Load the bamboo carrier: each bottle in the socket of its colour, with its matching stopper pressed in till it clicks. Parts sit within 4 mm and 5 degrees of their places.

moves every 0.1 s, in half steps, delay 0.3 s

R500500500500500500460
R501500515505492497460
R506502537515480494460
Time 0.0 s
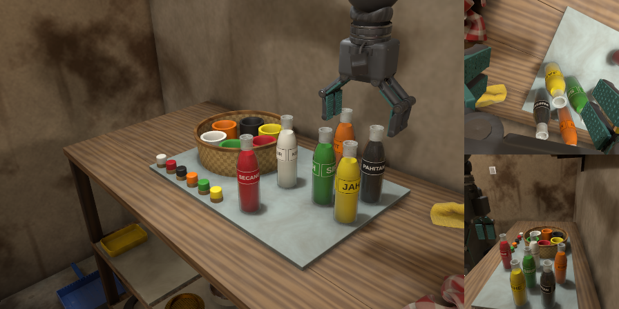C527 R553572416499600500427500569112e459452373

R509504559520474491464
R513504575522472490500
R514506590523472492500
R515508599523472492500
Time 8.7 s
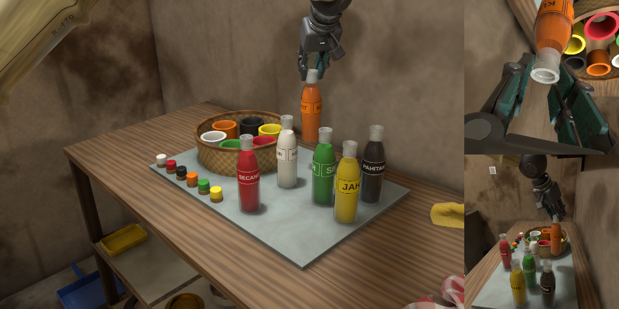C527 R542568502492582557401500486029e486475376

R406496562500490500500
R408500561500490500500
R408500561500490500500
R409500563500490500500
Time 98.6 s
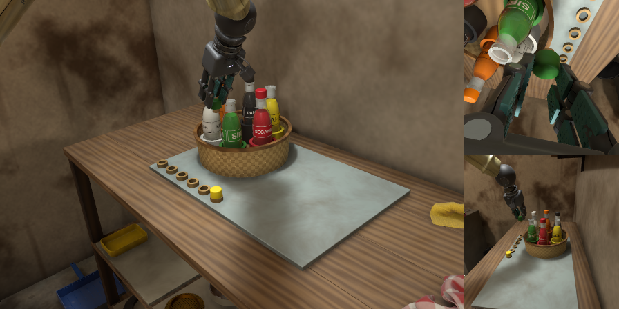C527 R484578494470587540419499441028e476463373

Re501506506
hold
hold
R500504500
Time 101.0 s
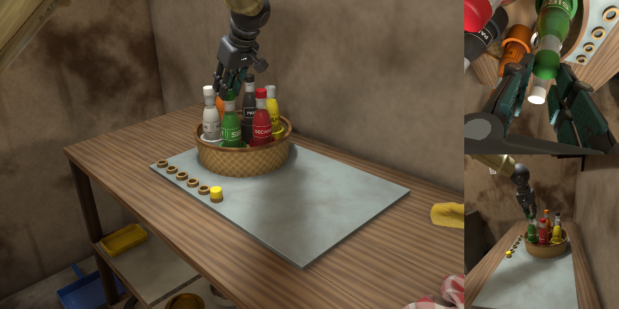C527 R491579504471586541419500442028e478470380

R500502500
hold
hold
hold
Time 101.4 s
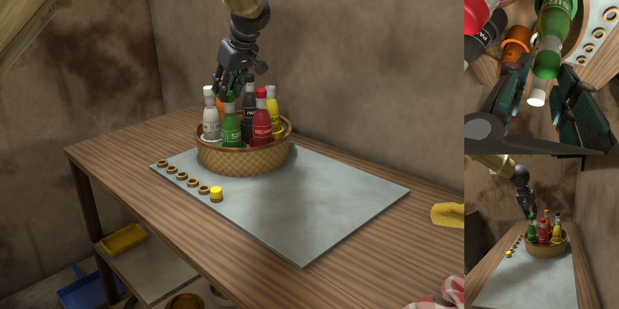C527 R491581505471586541419500442042e478470381

R499472498
R498446496
R494448480
R489472458
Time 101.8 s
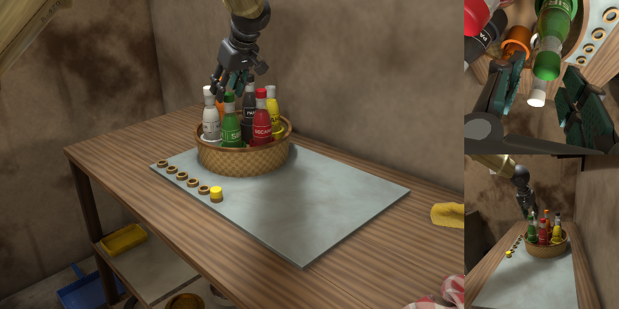C527 R491581504471586541419500442048e478471381

R489502438
R487526425
R482550421
R482568424
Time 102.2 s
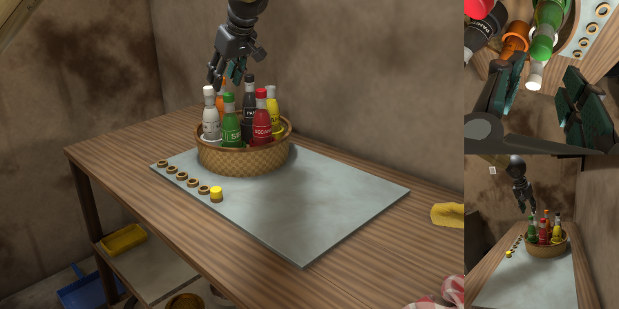C527 R490572500471586541419500442048e476465375

R484584432
R487590441
R489598449e530528500
R491602453e532536508
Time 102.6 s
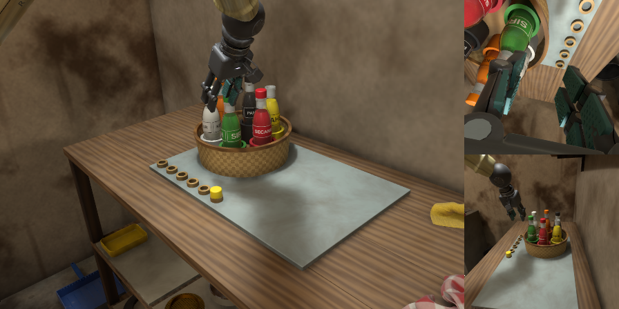C527 R487582483471586541419500442048e480462364

R490600460e538544507
R491598462e540548506
R492584468499500498500e533544507
R494566476e526536506
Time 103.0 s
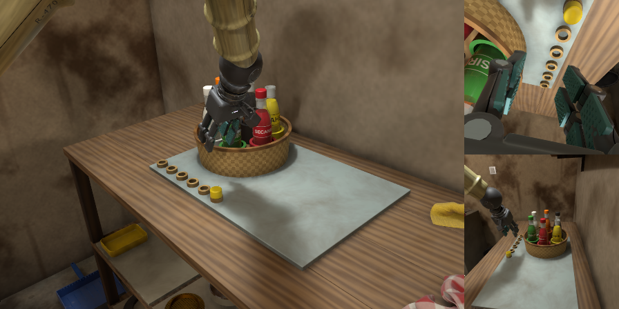C527 R484602472471586541419500442048e488469362

R496534488
hold
hold
hold
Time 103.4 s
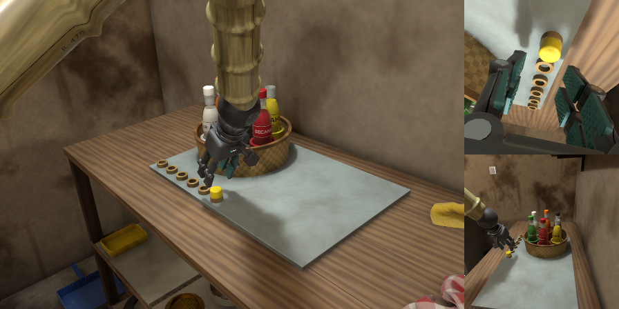C527 R482621465471587541419500442048e495479364

R500500500
R496506502
R494516506
R491524509
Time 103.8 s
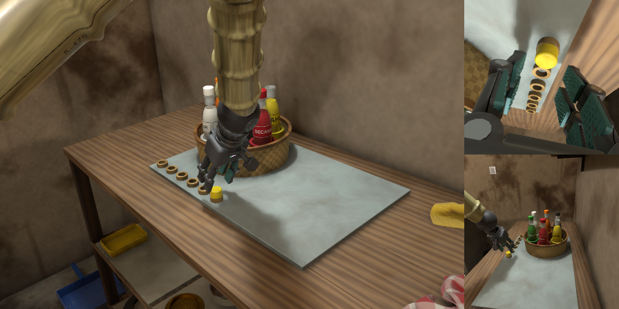C527 R482622464471587541419500442048e496479364

R491528512
R492524511
R496512505
R498504501
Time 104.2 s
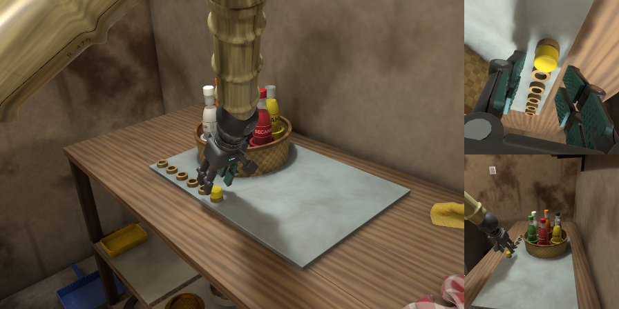C527 R481625465471587541419500442048e496481366

hold
R498500501500500500460
R498500501500500500460
R500498500500500500460
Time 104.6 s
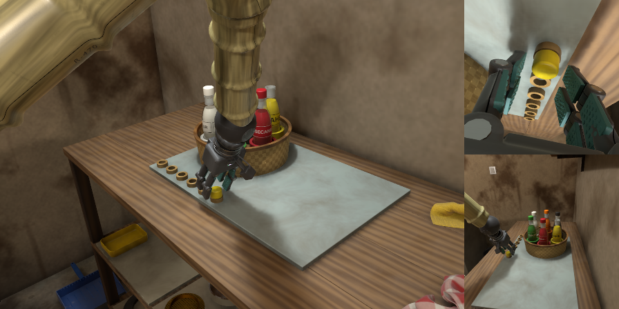C527 R480629467471587541419500442048e497484368

R500498500500500500468
hold
hold
hold
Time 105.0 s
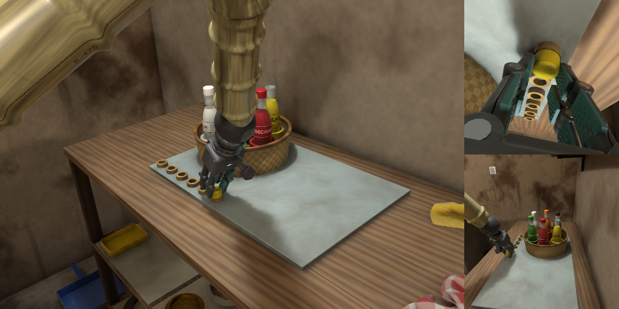C527 R480629467471587541419500442028e497484368

R500500500
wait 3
R500476500
R500450500
R497420499
R499402503
